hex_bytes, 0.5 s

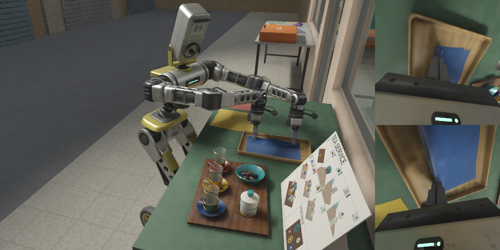R 339 721 1293, -5 97 -24, -30 -24 -92, 2. L 517 721 1235, -4 95 -30, -30 -29 -91, 2. Base. Camera 755, 0 45 89, 100 0 0

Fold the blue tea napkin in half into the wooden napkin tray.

7FE79D83A7FC7D67FCFF07FE79A8378367F9803FFF800800800
